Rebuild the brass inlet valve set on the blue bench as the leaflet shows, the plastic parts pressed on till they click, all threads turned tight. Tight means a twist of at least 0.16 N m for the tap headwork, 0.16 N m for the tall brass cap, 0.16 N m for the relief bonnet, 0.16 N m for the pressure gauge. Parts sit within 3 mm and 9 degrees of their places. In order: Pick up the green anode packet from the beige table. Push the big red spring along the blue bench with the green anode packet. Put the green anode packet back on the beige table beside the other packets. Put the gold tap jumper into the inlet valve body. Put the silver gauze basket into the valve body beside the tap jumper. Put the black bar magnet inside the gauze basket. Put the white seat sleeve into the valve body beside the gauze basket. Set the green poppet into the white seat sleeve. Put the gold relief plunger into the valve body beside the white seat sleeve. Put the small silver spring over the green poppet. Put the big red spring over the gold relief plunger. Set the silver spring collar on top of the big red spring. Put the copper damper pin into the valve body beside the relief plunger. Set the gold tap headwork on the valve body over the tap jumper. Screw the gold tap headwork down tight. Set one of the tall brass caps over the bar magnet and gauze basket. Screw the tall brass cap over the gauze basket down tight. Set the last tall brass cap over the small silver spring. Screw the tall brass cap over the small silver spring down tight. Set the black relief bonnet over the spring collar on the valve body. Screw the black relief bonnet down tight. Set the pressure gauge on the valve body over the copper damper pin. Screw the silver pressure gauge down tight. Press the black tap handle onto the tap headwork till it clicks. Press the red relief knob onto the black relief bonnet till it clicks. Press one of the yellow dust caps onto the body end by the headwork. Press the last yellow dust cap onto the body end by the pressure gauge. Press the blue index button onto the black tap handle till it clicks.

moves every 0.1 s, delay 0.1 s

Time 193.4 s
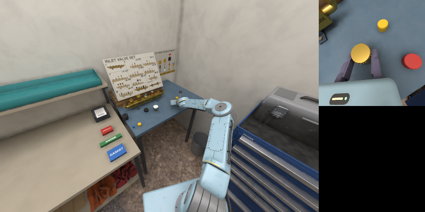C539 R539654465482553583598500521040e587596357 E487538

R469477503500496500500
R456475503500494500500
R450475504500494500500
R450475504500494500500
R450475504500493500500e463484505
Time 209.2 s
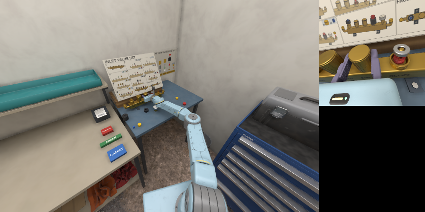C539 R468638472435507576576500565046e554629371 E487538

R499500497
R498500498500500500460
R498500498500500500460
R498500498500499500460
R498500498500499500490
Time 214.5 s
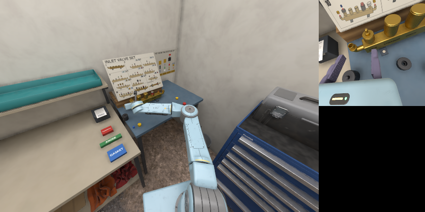C539 R444635427462544581590498543066e546613371 E487538

R474513459489496497500e479495500
R483517473493497497500
R493520488497499498500
R498514497
R499505499
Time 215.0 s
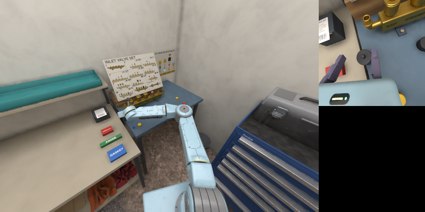C539 R435644412461556573588499548066e538612371 E487538

hold
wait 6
R501501501
hold
hold
hold
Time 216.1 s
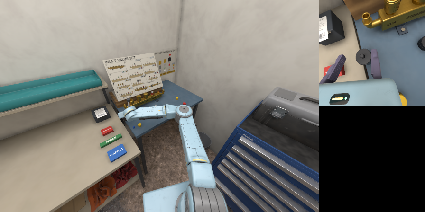C539 R436644413461556573588499548066e538613372 E487538

R498506500500500500492
R496513501
R497519501e498515501
R499520500e500517501
R500520500e499516501
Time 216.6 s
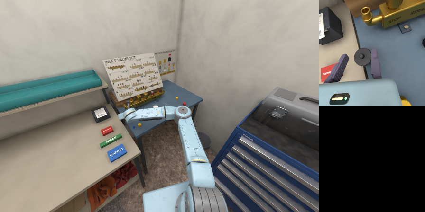C539 R435649413461556573588499548058e537616372 E487538

R500516500500500500494
R499510499
hold
R498500499
R499499500500500500460
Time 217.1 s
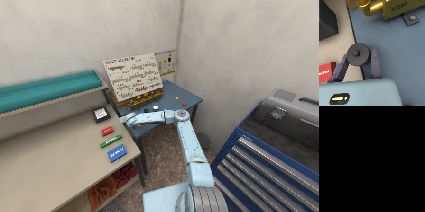C539 R434658413461556573588499548052e537623372 E487538

R500500500500500500460
R500500500500500500460
R500500500500500500490
R500498500500500500490
R500489500500500500490
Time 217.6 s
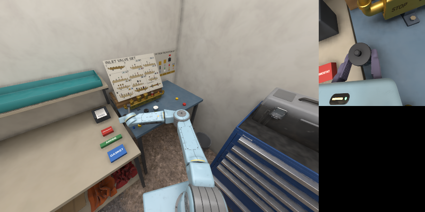C539 R434657413461556573588499548045e536623372 E487538

R500477500
R500466500e501477498
R501460501e501477498
R503458504
R507461509
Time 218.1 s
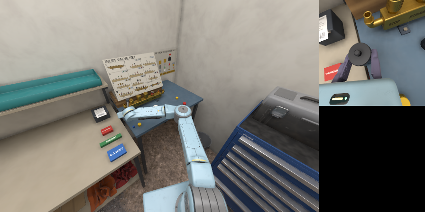C539 R434642413461556573588499548045e537612371 E487538

R516473522500498500500e515488498
R525482534e523499499
R531489540500498501500e524504500
R530490539500497501500e521503500
R531491540e519503499
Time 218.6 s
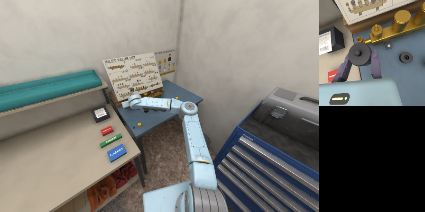C539 R444629426459556572587500550045e545606371 E487538

R531491541500498500500e515503499
R531490540500497500500e513504499
R530490539e507504500
R531491540500498500500e504504500
R530492540501497500500e500504501
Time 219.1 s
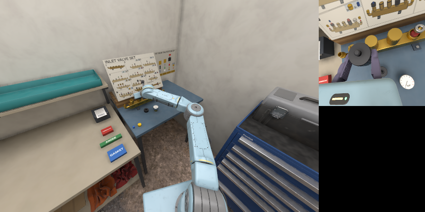C539 R460624448456556570584500554045e552608370 E487538

R531491540e496504501
R529491538500498500500e488504502
R526491535500498500500
R525492533
R521496528501498499500
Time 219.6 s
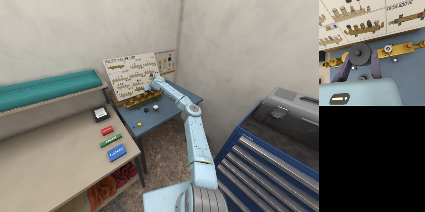C539 R475619469452556568582501557045e548610371 E487538

R516503521
R513508517
R511509515500500500500
R509513511
R504521505
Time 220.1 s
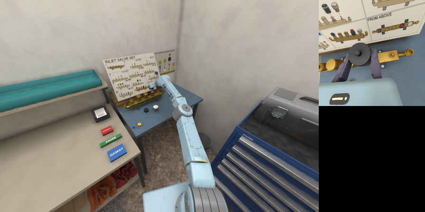C539 R484620481451556567581500559045e534609371 E487538

R502521502500500500500
R500511500
R499502499
hold
hold
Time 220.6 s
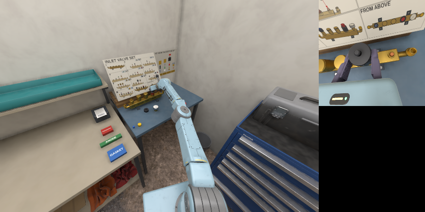C539 R485627482451556567581500559045e535613372 E487538

hold
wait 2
R500504499
R499508499
R500511499
R499510499
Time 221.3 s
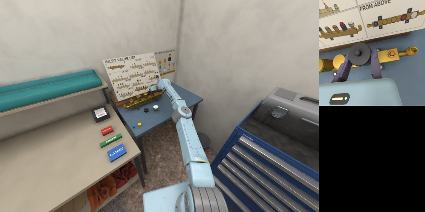C539 R485629482451556567581500559045e536614372 E487538

R500511500
R500512500
R501511500
R501509500500501500500
R501505499500507500500
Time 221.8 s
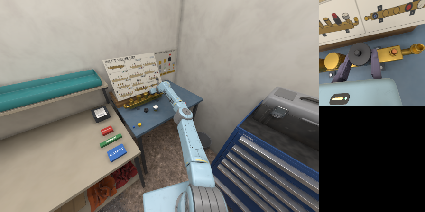C539 R485635482451556567581500559045e539618372 E487538

R501502498500513500500
R501500498500510500500
R501499499500504500500
hold
hold
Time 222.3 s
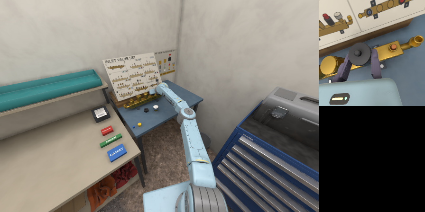C539 R485636481461556573588500548045e543618372 E487538

R501500500500500500510
R502500501501500500508
R503500501503500502500
R501501501507499504500
R501502500511499506500e523517499
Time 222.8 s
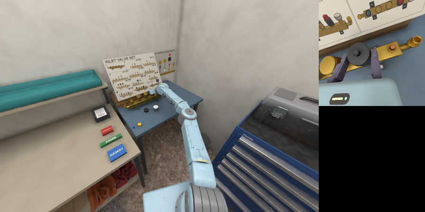C539 R486636482459553575588500548053e545618372 E487538

R500502499514498507500
R500502500515498508500
R500502500515498509500
R499503500515498509500
R499503500515498508500
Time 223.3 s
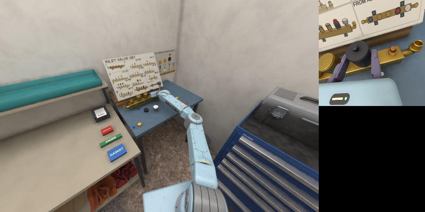C539 R486637482451526583586500550053e556628371 E487538

R499502500513498507500
R501502500509499505497
R504501502505500502500
R503500505
R497501512
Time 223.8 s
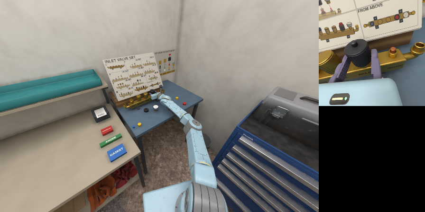C539 R487638482448507585585499552051e557641369 E487538

R491501518
R488500511
R488499499
R497501486
R505500480
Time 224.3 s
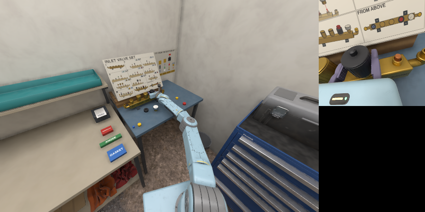C539 R482638486449507585586500552050e549636371 E487538

R510499487
R508500500
R500501513
R492501519
R488499511
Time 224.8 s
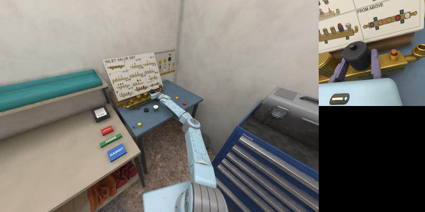C539 R485638485448507585585500552050e554639370 E487538

R489499498
R497501486
R505500480
R509500487
R508500500
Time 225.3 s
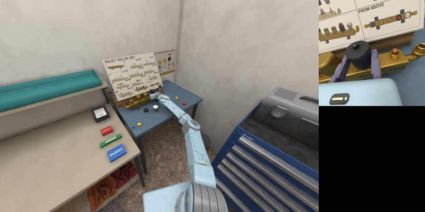C539 R485638482449507585586499552050e554642370 E487538

R501501513
R493501519
R488499511
R488499498
R497501486e510528494
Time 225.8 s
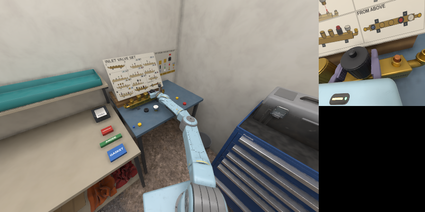C539 R483638487448507585585499552050e549635371 E487538

R505501480
R509500487
R508500500
R501501513
R493501519
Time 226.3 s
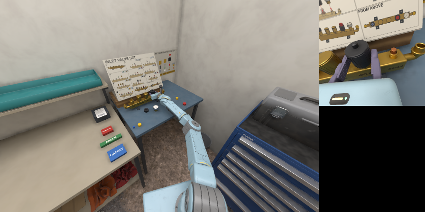C539 R486638483448507585585500552051e556643369 E487538

R488500511
R489499498
R497501485
R505500480
R509499487
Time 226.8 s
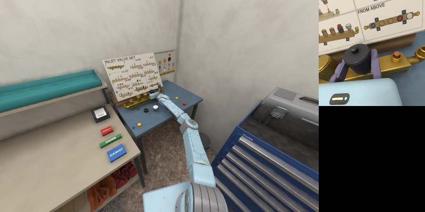C539 R484639483449507586586500552050e551641370 E487538

R508500501
R500501513
R492501519
R488499511
R489498497
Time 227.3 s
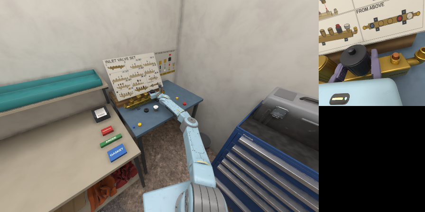C539 R484639487448507585585499552050e551637371 E487538

R497502485
R505501480e520533492
R509500488
R508500501
R500501513
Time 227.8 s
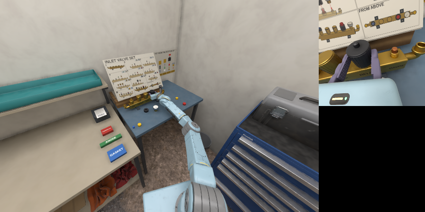C539 R486638482448507585585500552050e555645369 E487538

R492501518
R488499511
R489499498
R496501486
R504500480
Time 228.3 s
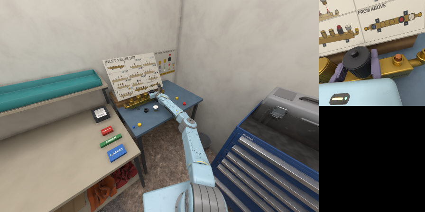C539 R483638486449507585586500552050e548639371 E487538

R502500483
R498500492
hold
R494500497
R495500498
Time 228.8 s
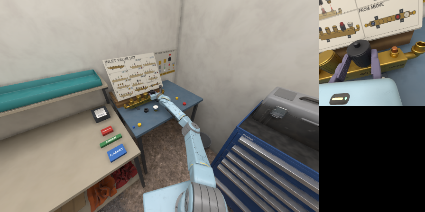C539 R485638481449507586586499551050e555647368 E487538

R500500501
R504500506
R499501514
R492500518
R488499510
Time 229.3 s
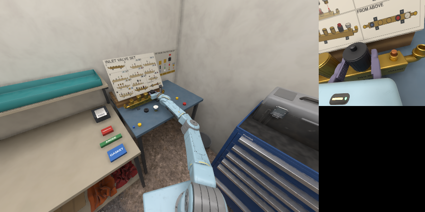C539 R485639485448507585585500552051e553642370 E487538

R489499497
R497501486
R505500480e519532492
R509500487
R508500500
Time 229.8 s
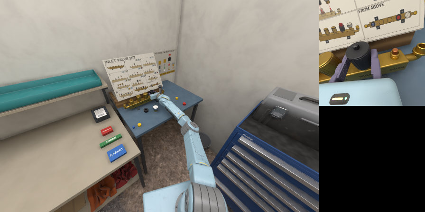C539 R485639482449507585586500552050e553645369 E487538

R500501513
R493501519
R488499511
R489499498
R496501485
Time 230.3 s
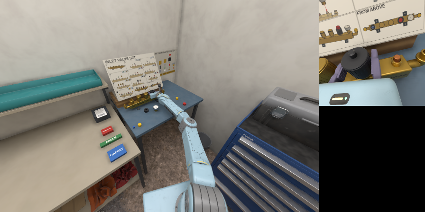C539 R483638487448507585585499552050e548638371 E487538

R505501480
R509500487
R508500501
R500501513
R492501518
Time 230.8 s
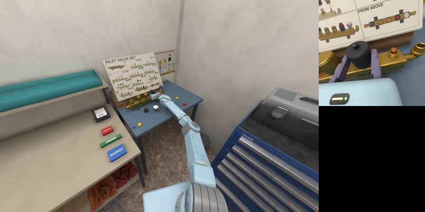C539 R486639483448507585585500552051e555645369 E487538

R488500511
R489499498
R496501486e507529494
R505500480e519533491
R509500487
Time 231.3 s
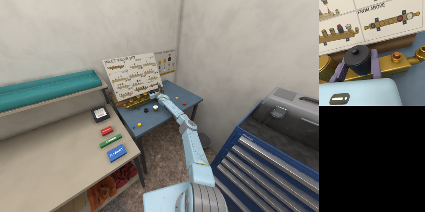C539 R484639484449507585586500552050e550643370 E487538

R508500500
R500501513
R493500518
R488499510
R489499498
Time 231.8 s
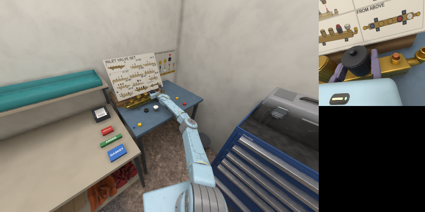C539 R484639487448507585585499552050e550640370 E487538

R496501486
R505500480
R509500487
R508500501
R500501513
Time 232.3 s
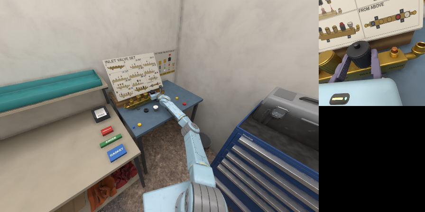C539 R486639482448507585585499552050e554647369 E487538

R493500518
R488499511
R489499498
R496501486
R505501480
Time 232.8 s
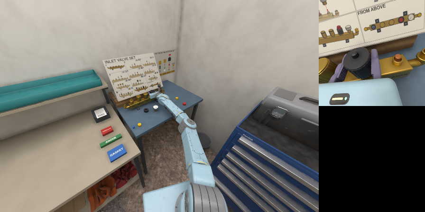C539 R483638486448507585586500552050e548640370 E487538

R509500487
R508501500
R500501513
R493501519
R488499511
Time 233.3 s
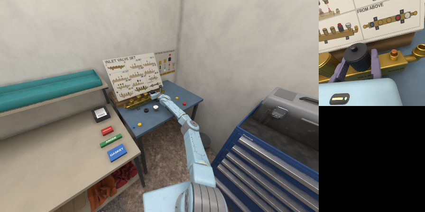C539 R485639485448507585585500552051e553643370 E487538

R489499497
R497501485
R505501480
R509500488
R508500501
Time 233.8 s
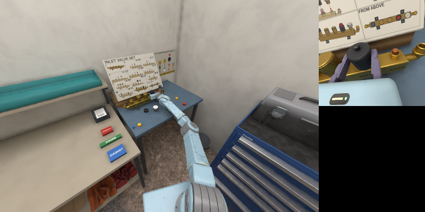C539 R485639482449507585586500552050e553646369 E487538

R500501513
R492501518
R488500511
R489499498
R497501485
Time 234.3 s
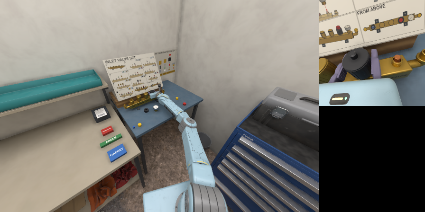C539 R483639487448507585585499552050e548638371 E487538

R505500480
R508500488
R508500501
R500501512
R494500519
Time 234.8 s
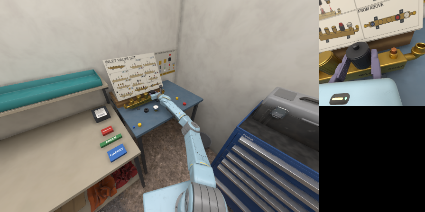C539 R486639483448507585585500552051e555645369 E487538

R495499515
hold
hold
hold
R496500497
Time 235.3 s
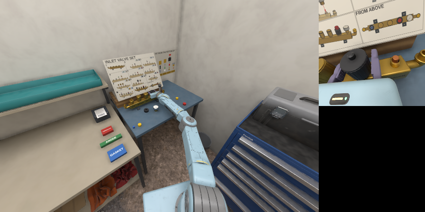C539 R484639488448507585585499552052e548636371 E487538

R491500492
R496501484
R505500480e519533491
R509500487e516520494
R508500500
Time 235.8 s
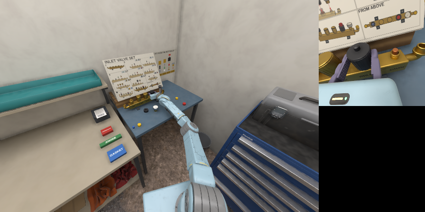C539 R485639482449507585586500552050e552646369 E487538

R501500512
R493500519
R488499512
R488499499
R497502486
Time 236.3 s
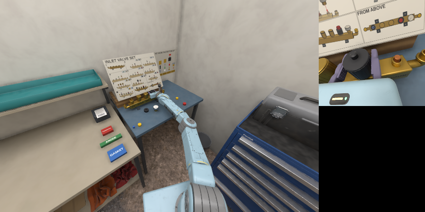C539 R483638487448507585585499552050e548639371 E487538

R505500480
R510499486e521513495
R509498498e511494500
R501500512
R492501519
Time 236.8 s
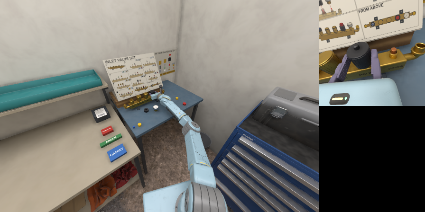C539 R486639483448507585585500552051e555645369 E487538

R488499511
R489499498
R497502486
R505500480
R510498485
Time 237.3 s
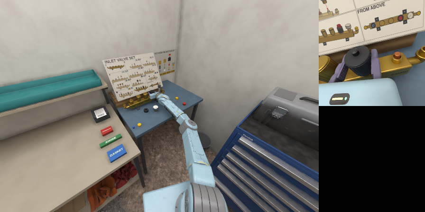C539 R483639484449508585586500552050e550642369 E487538

R500498499500500500500 B500500500
hold
hold
hold
hold
R496499498500496500503
